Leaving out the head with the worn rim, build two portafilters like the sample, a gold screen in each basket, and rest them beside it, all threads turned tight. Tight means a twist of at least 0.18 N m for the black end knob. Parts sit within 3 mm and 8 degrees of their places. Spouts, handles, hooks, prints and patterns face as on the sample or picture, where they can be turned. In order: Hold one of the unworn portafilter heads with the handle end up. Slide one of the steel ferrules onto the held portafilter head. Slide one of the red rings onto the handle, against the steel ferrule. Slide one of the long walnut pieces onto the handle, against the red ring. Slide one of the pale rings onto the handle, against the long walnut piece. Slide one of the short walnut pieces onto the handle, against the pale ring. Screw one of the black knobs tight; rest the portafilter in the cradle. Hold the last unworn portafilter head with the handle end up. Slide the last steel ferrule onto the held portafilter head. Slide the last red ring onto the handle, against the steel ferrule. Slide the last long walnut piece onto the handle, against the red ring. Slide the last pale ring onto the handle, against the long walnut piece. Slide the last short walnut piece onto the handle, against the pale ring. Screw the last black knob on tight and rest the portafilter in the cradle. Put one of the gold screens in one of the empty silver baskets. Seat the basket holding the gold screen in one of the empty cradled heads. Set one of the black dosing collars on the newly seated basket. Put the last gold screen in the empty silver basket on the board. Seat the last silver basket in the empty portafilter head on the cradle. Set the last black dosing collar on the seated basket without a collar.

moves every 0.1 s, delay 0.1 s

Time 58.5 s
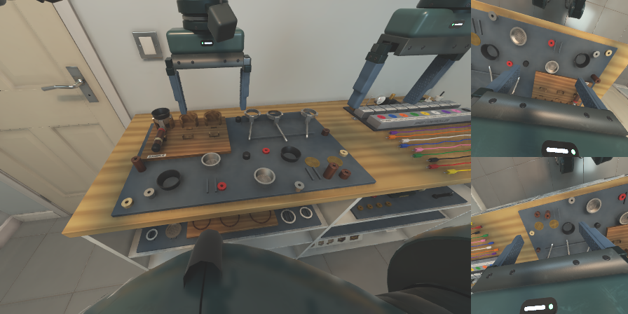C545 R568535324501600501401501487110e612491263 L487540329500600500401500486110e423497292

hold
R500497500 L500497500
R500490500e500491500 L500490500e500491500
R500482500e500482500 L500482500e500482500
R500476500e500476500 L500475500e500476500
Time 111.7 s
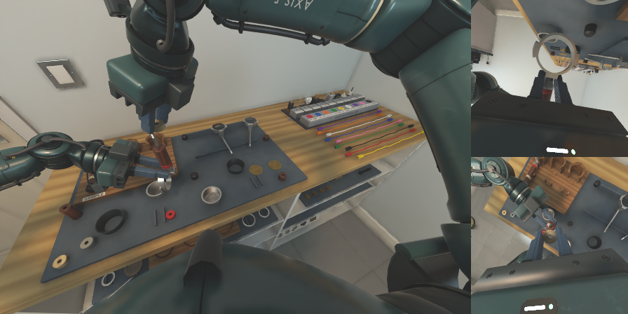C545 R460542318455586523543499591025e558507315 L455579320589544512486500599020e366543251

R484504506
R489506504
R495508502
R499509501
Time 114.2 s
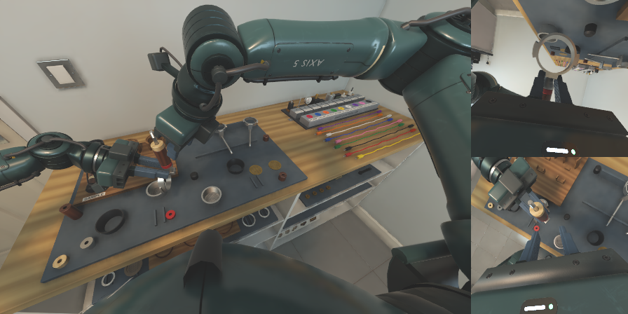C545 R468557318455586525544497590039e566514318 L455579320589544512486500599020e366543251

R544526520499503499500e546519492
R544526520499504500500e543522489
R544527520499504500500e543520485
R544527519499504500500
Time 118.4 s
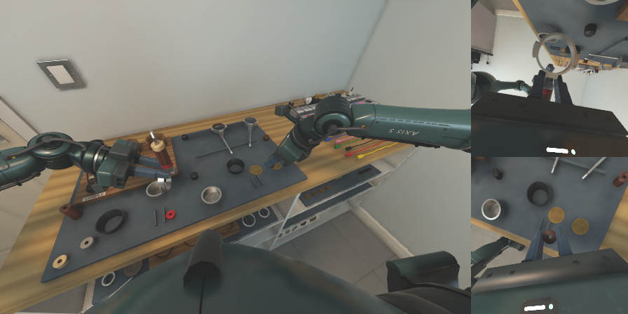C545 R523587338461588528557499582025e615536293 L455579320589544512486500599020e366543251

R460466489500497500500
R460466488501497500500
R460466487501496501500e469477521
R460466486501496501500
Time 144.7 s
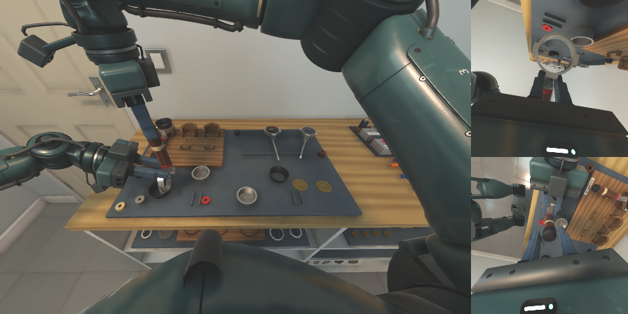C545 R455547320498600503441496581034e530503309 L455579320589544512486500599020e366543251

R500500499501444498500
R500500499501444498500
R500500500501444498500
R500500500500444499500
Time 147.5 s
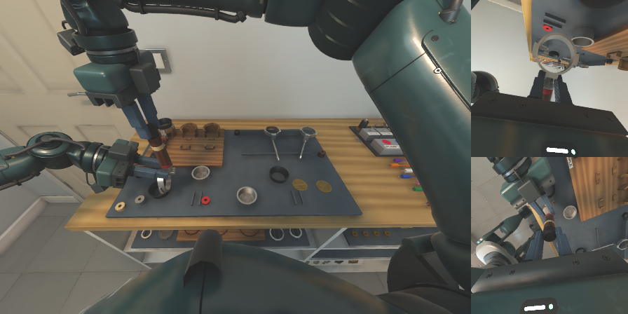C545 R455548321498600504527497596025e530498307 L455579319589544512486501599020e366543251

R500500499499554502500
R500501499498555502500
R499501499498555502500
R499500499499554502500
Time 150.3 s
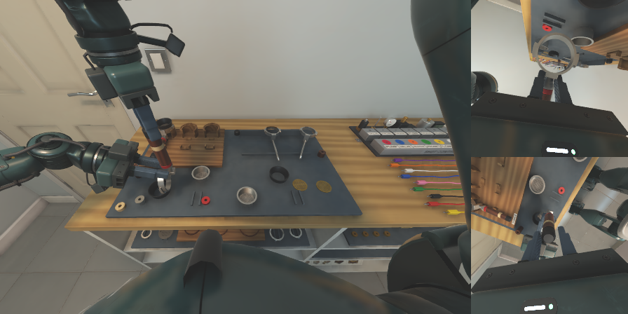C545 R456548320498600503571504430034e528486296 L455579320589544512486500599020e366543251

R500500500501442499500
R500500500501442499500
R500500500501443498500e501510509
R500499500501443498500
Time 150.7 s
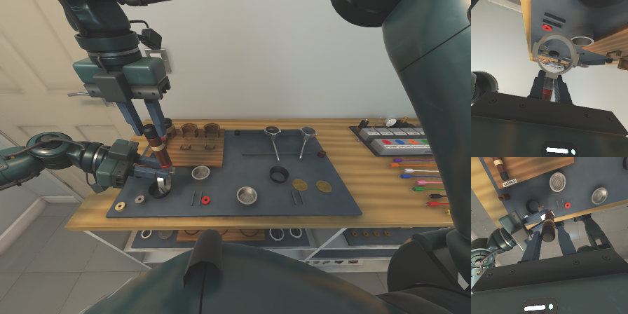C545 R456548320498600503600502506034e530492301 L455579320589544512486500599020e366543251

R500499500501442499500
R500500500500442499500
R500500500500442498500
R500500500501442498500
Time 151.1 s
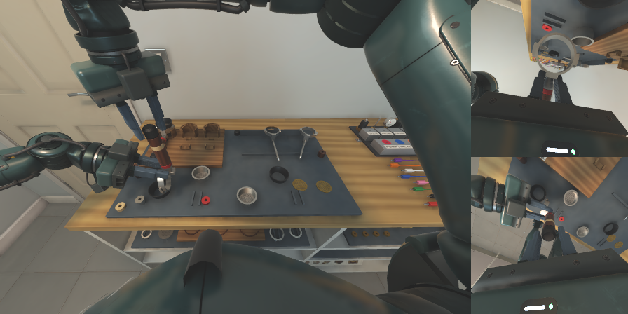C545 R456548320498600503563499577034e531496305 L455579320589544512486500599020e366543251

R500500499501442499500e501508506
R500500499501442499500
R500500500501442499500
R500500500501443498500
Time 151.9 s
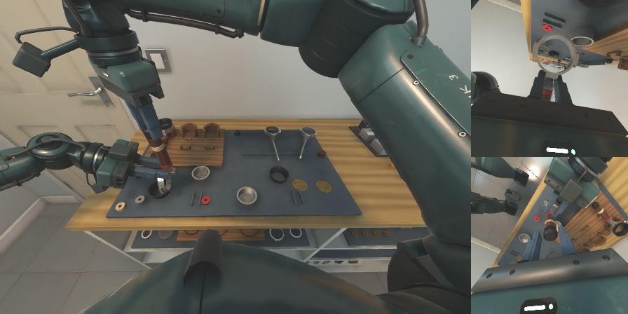C545 R456548320498600503423496564034e530505311 L455579320589544512486500599020e366543251

R500500500501443498500
R500500500501442498500
R500500500501442499500
R500500500501444499500
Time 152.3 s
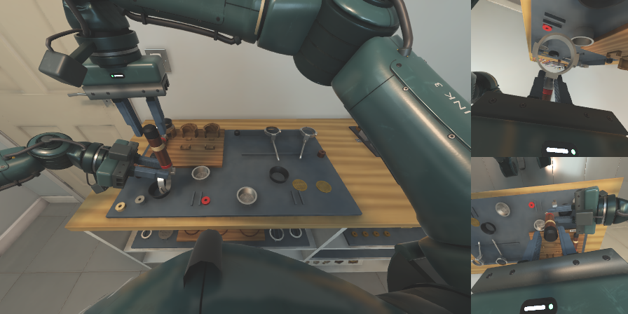C545 R456548320498600503403499476034e530508312 L455579320589544512486500599020e366543251

R500499500501452499500
R500500499501462499466
R500500500500478499500
R501500500500493499500
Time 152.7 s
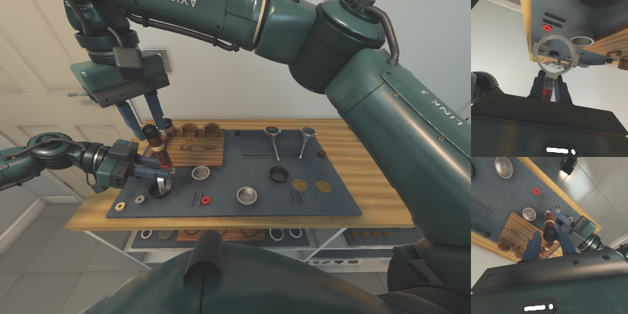C545 R456548320498600503441501419032e529511313 L455579320589544512486500599020e366543251

R500500500500511500500
R500500500500526501500
R500500500500540501500
R500500500499549501500
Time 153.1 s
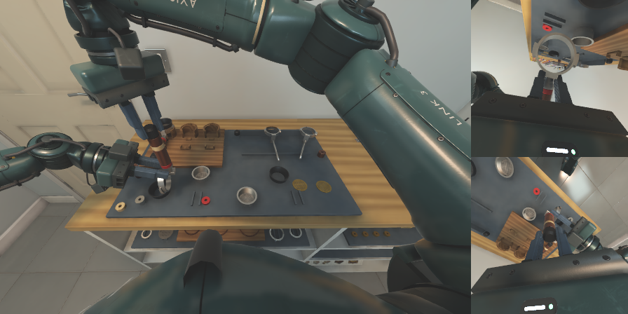C545 R456548320498600503433501426025e529511313 L455579320589544512486500599020e366543251

R500500500499554501500
R500500500499554501500e502489495
R501500500499554501500
R501500500499554502500
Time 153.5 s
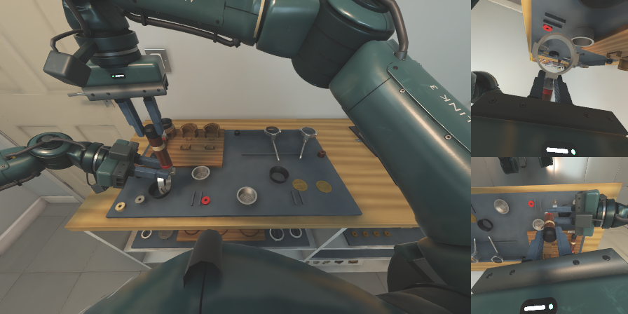C545 R456548320498600503401499490025e530508312 L455579320589544512486501599020e366543251

R501500500499554502500
R500500499499555501500
R500500499499555501500
R500500499499554501500
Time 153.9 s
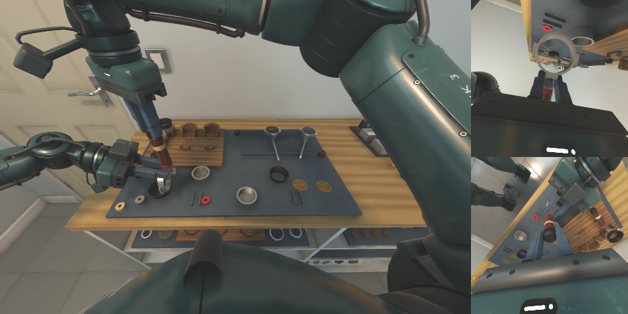C545 R456548320498600503422496563025e531504310 L455579319589544512487500599020e366543251

R500501499499554501500
R500500499499554501500
R500500499499554502500
R500500499499554502500
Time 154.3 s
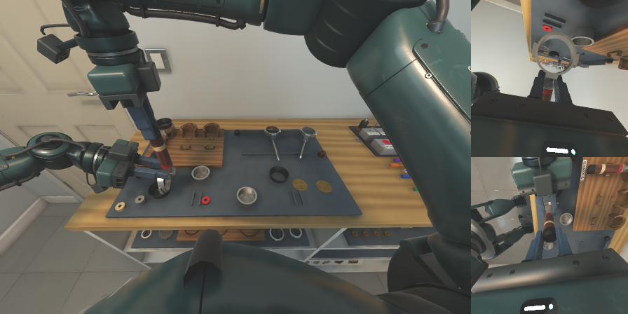C545 R456548320498600504489496599025e531501308 L455579319589544512487499599020e366543251

R500501499498555502500e500488492
R500501499498555502500
R500500499499554501500
R499500498499554501500
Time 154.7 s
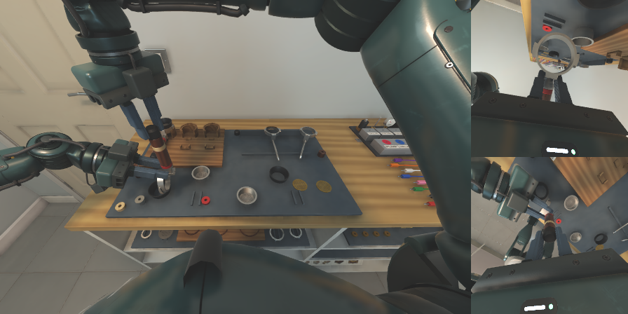C545 R456548321498600503563499578025e531496305 L455579319589544512487500599020e366543251

R499501499499554502500
R500501499499554502500
R500501499499554502500
R500501499499554502500
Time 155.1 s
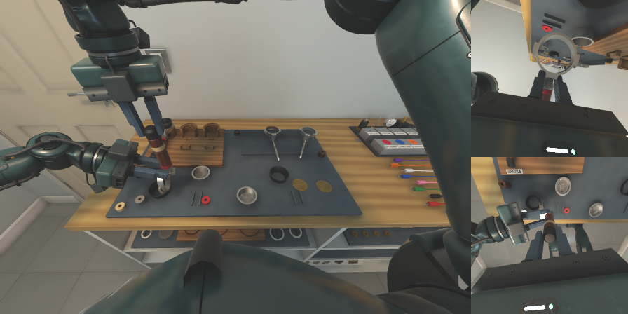C545 R456548320498600504599501512025e530492302 L455579320589544512486499599020e366543250

R499501499499554502500
R499501499499554501500
R499501499499554501500
R500501500499554502500e495488485
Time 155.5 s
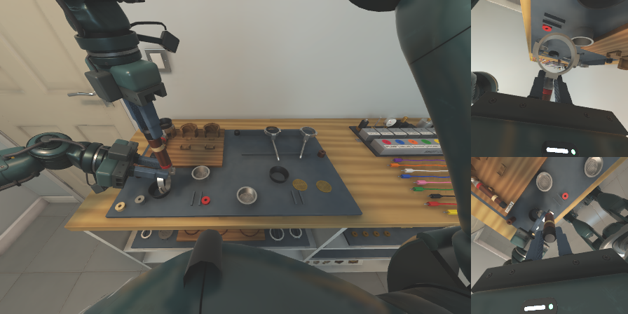C545 R456548320498600503579503438025e528488297 L455579320589543512486500599020e366543250

R500502500499555502500
R500502500499553501500
R500502500499546501500
R500501500499535501500
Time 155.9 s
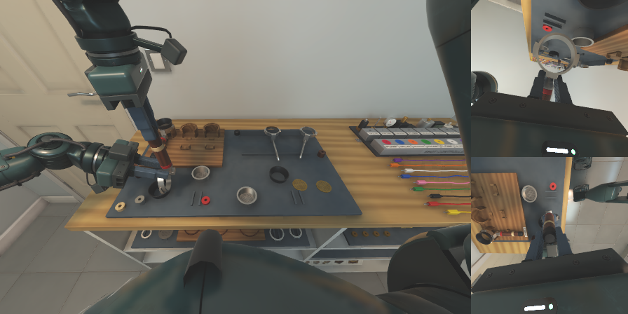C545 R456548320498600503513503401025e526483291 L455579320589544512486501599020e366543251

R500501500500520500500
hold
R500502500499501500500
hold
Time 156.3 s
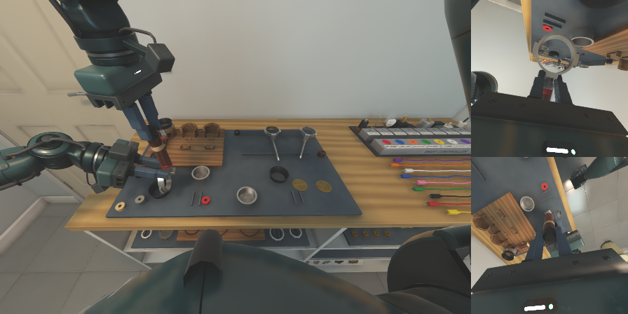C545 R456548320498600504479503402025e525482288 L455579320589544512486500599020e366543251

R501501500500500500510
R500501500500499500509
R500501500500496500500
R500500500500485500500
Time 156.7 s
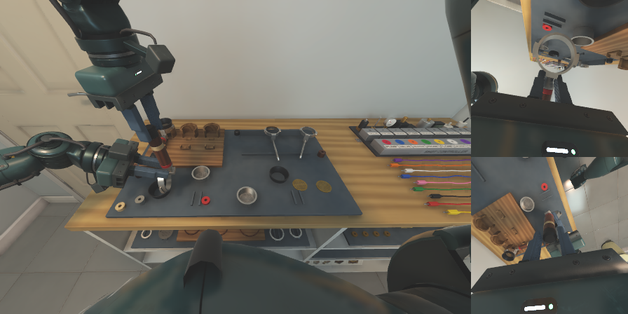C545 R456548320498600504479503402034e525482288 L455578320589544512486500599020e366543251

R500500500500472499500
R500499500500458499500
R500499500501448499500
R501500500501444499500
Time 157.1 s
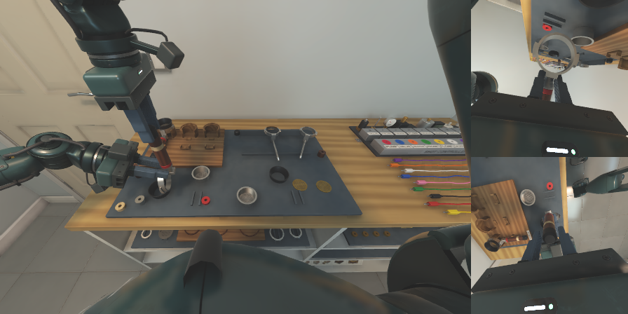C545 R456548320498600503516503401034e526484292 L455579320589544512486500599020e366543251

R501500500501444498500
R500500500501444499500
R500500500501443499500
R500500500501443499500e503510510
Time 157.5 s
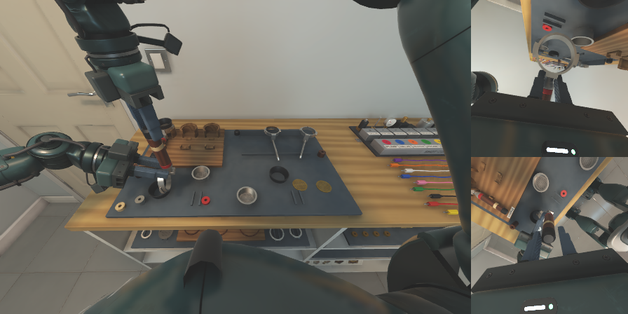C545 R456548320498600503576503435034e529488298 L455579320589544512486500599020e366543251

R500499500501443498500
R500499500501443498500
R500500500501443499500
R500500500501444499500
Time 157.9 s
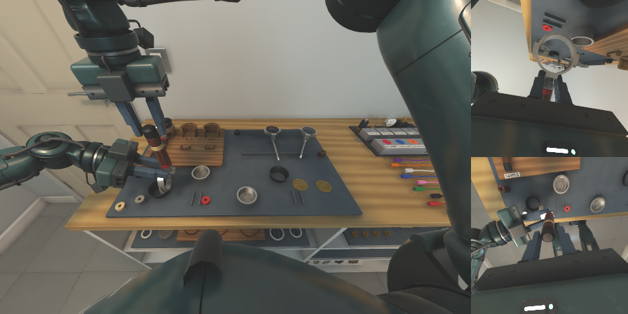C545 R456548320498600503598501522034e530493302 L455578320589544512486500599020e366543251

R500500500501444499500
R500500500501443498500
R500500500501443498500e500508506
R500500499501443498500
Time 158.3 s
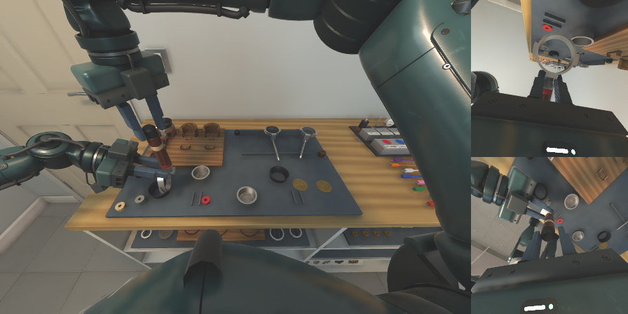C545 R456548320498600503551498586034e531498307 L455578320589544512486500599020e366543251

R500500499500444499500
R500500500500444499500
R500500501501443499500
R500499500501443498500
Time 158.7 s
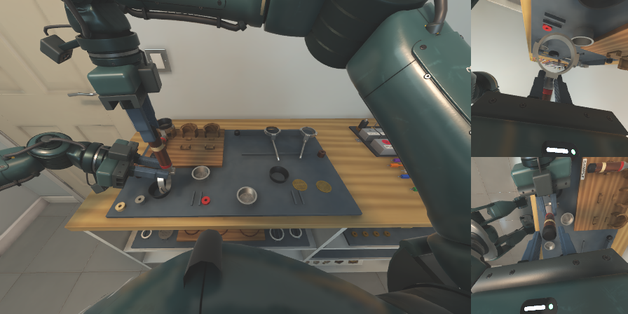C545 R456548320498600503473497596034e531502309 L455579320589544512486500599020e366543251

R500499500501443498500
R500500500501443499500e499506503
R500501499501443499500
R500500499501444499500
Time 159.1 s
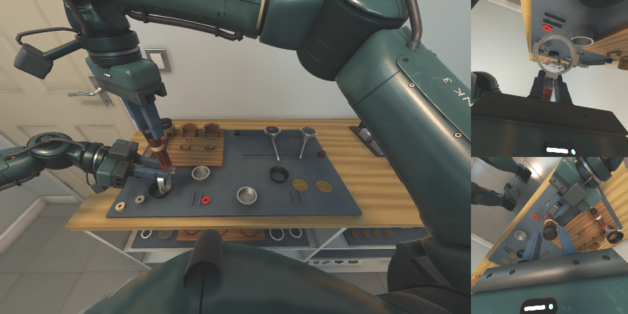C545 R456548320498600503411497545034e530506311 L455579320589544512486500599020e366543251

R500500500501445498500
R500500500501452498500
R500500500500463499466
R500500500500478499500
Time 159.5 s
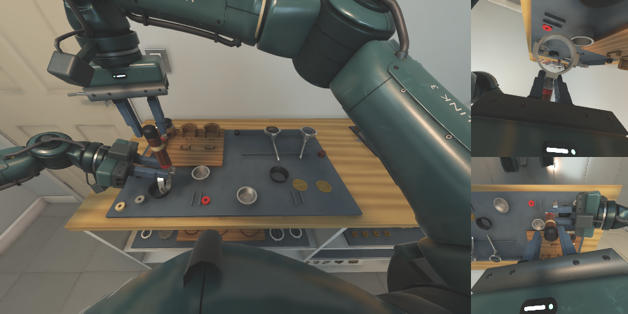C545 R456548320498600503404499471034e530509312 L455579320589544512486500599020e366543251

R500500500500493500500
R500500500500511500500
R500500500500526501500
R500500500500540501500
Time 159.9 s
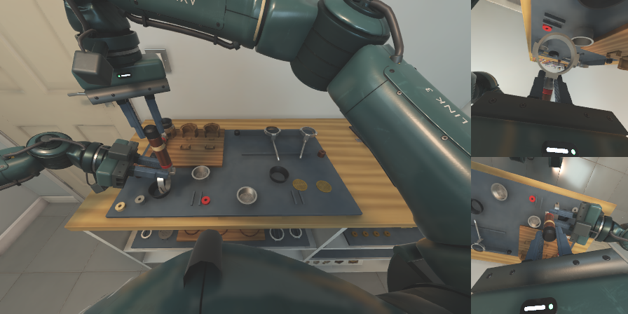C545 R456548320498600503409499458025e530510313 L455579320589544512486500599020e366543251

R500500500499549501500
R500500500499553501500
R500500500499553501500e502489495
R500500499500553501500
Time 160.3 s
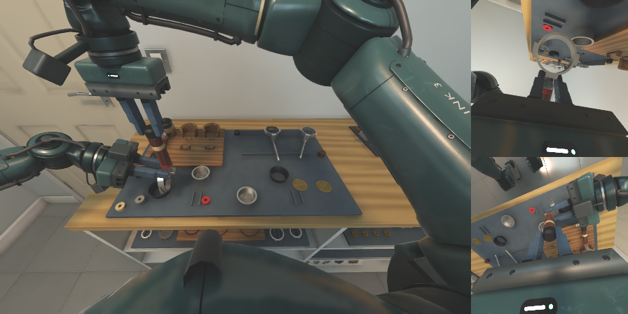C545 R456548320498600503402498522025e530508312 L455579320589544512486500599020e366543251

R500500499500554501500
R500500499499554501500
R500501500499553502500
R501501500499553502500
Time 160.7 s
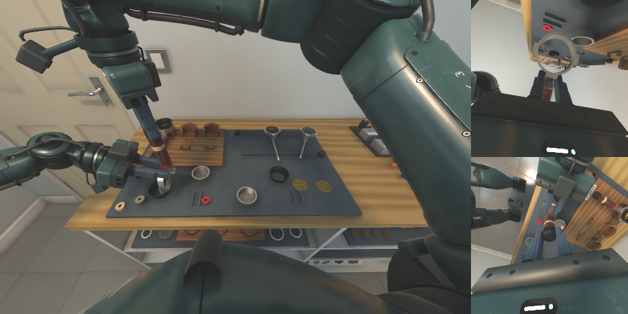C545 R456548320498600503446496584025e530503310 L455579319589543512486500599020e366543251

R501500499499554502500
R500500499499554501500
R500500499498553501500
R500501500498553501500
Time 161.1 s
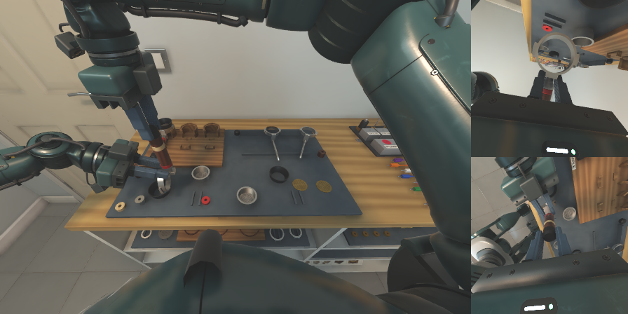C545 R456548320498600504519497598025e531500308 L455579319589544512487500599020e366543251

R500501499499553502500e500488492
R500501499499554502500
R500500499499554502500
R499501499498554502500
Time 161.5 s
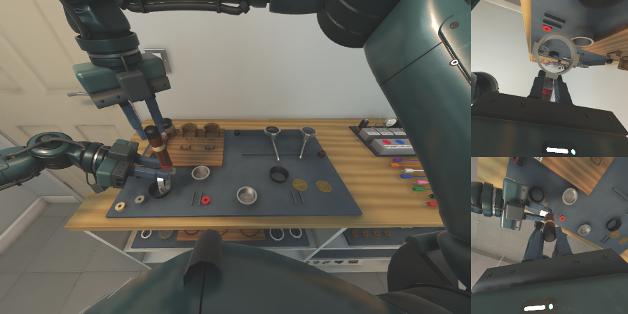C545 R456548320498600504582499557025e531495304 L455579320589544512487500599020e366543251

R500501500499553502500
R500501499499553501500
R500501499499552501500
R500501500499545501500
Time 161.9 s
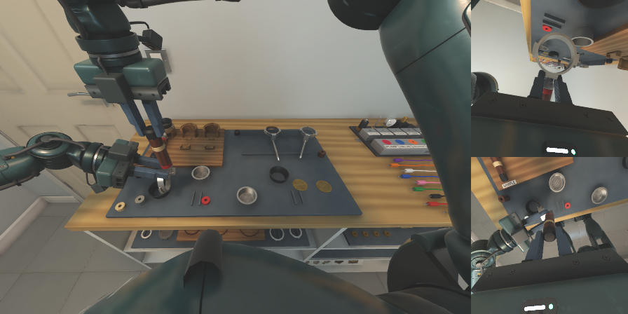C545 R456548320498600503599502484025e530491301 L455579320589544512486500599020e366543251

R500501500499537501500e497491490
R500501500499531501500
R500501499500529501500
R500501500500528500500
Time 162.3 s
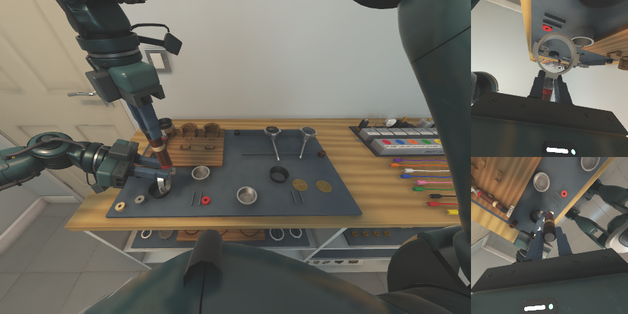C545 R456548320498600503575503434025e529487297 L455579320589544512487500599020e366543251

R500501500500528500500
R500501500500529501500
R500501500500527501500
R500501500499518500500 L500498500500498500500
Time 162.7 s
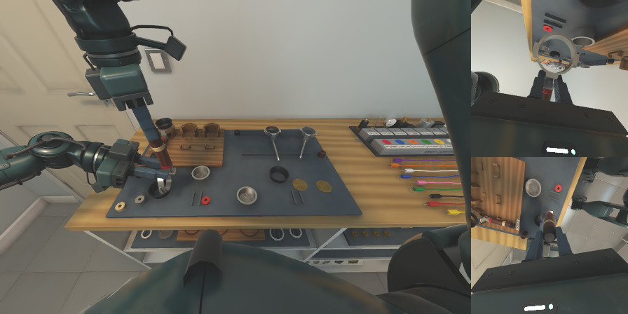C545 R456548320498600503544504410025e527485294 L455579319589544511488500599020e366543251

hold
R501501500500503500500 L499499501
hold
hold
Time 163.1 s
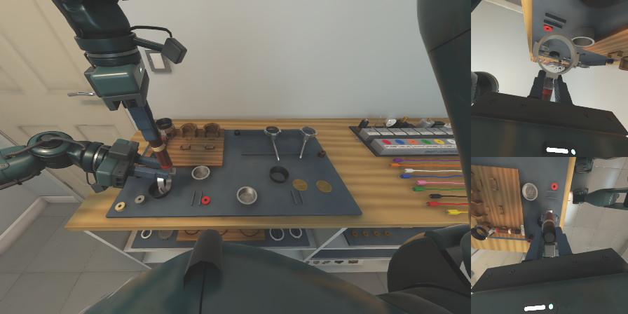C545 R456548320498600503529503404025e527484293 L455579319589544511487500599020e366543251

R500501500500500500514
hold
L500499499
hold
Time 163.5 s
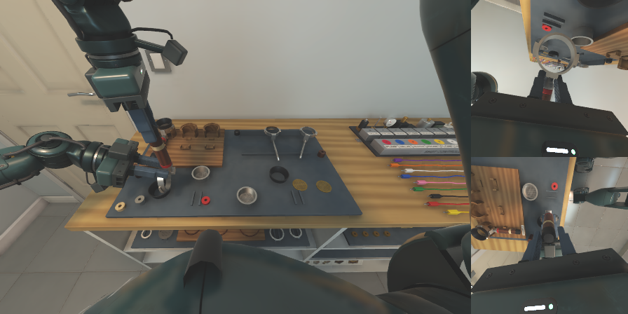C545 R456549320498600503529504404037e527484293 L455579320589544513486500599020e366543251

R501497501 L500500500
R501486500 L499501504502503503500
R504476501500499500500 L499502509505506506500
R522480505501494499500 L499503514508509509500
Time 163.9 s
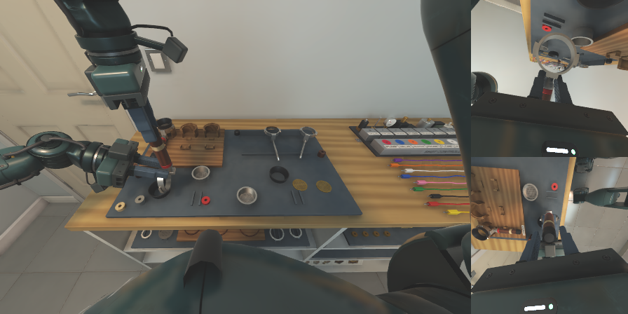C545 R456546320498600503529504404039e527484293 L455579320589545512487499599020e366543251

R542492509503488499500 L498504517509510511500
R554503512504484499500 L498504520510511512500
R556509512505483499500 L498504520510511512500
R556511512505484499500 L497504520511512512500
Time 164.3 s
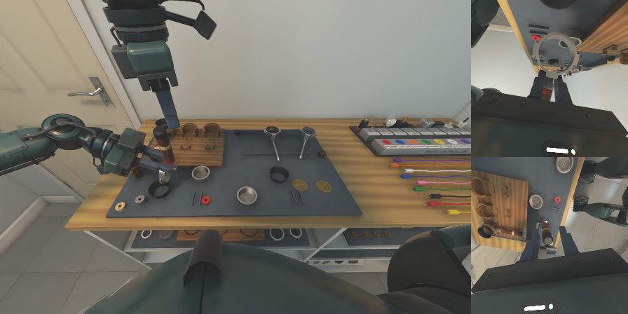C545 R467542323498600506540506408039e541480293 L454580326583555506501487599020e369541261

R556511511504484499500 L496504519511512512500
R556511512504484499500 L497504520510511512500
R556511512504484498500e551506496 L497504520510511512500
R555511512504484498500e551509493 L496504520510511512500
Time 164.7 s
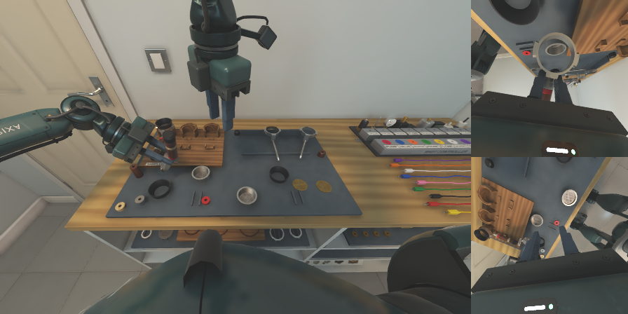C545 R494547328497599513563512423039e564480294 L453583335572570502523473593020e374539270

R555511512504483498500e552514492 L496504520511511512500
R555511512504484499500e553519491 L496504520511511512500
R555510512505484499500e555527492 L497504521510512512500
R555510511505484499500e555535491 L496503521510512512500
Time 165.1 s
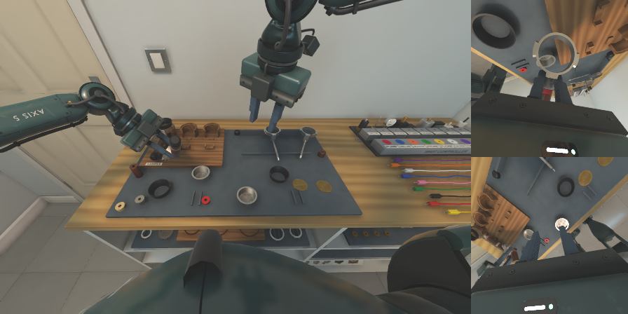C545 R514551332496598517578514439039e587485291 L451584343560580503541466585020e380536278

R555511512504484498500 L496504521510511512500
R555512512504483498500e548541483 L496503521511511512500
R555511512504483499500e544545481 L496503521511511512500
R553510511504485499500 L496503521510511512500
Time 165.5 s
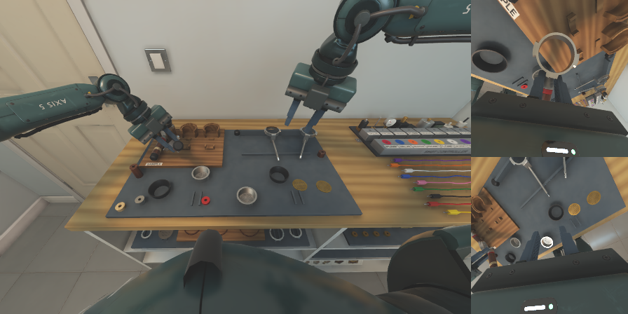C545 R537556337493597522590516459039e608501285 L450586352546589506561464571020e386534285

R548509510504486499500 L496503522510511512500
R537507508503489499500 L496502522511512512500
R525505505503490498500 L496502522511512512500
R512502503504480495500 L496502521510511512500
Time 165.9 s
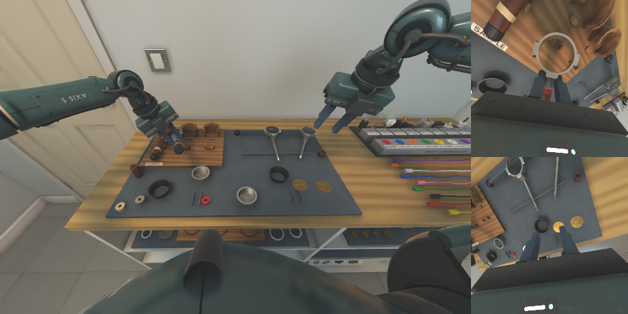C545 R560561341488596526597517482039e621517276 L448588362530594514580467551020e393532290

R504501501504468491500 L496502522510511512500
R500500500505462489500e499498500 L497502522511511512500
R500500500505464490500 L497502522511511512500
R500499500503476494500 L496501522510511512500
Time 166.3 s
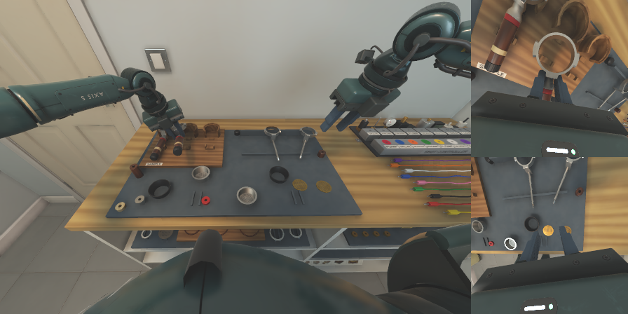C545 R564561342488596526599508515039e623519275 L447589370518596523591475534020e398530294

L496500522510512512500
L497501521510511511500
L498501519509510510500e510496505
L498500515507508508500
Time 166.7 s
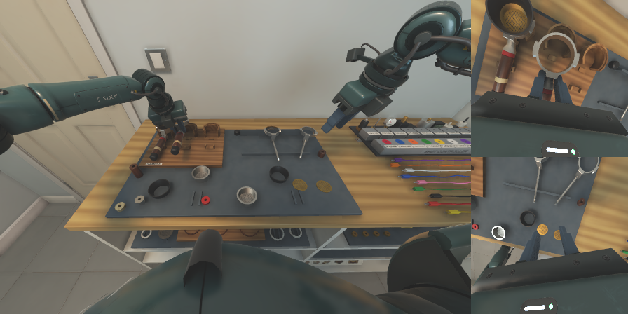C545 R564561342487596526591500542039e623519275 L445590381505593537599489513020e403530297

L499499510505505506500
L499499505503502503500
hold
hold
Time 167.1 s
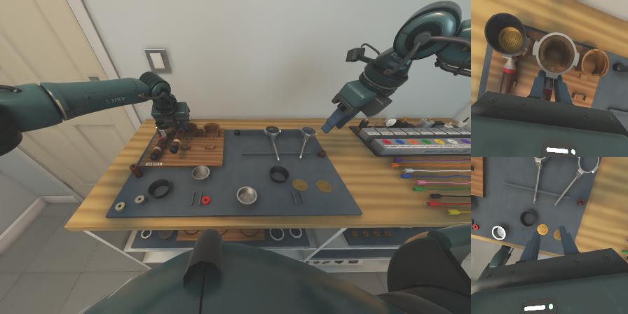C545 R563561342487596526591500542039e623519275 L444591385500590544600498504020e406529298

hold
L503506499
L505512499499501500500
L506516498
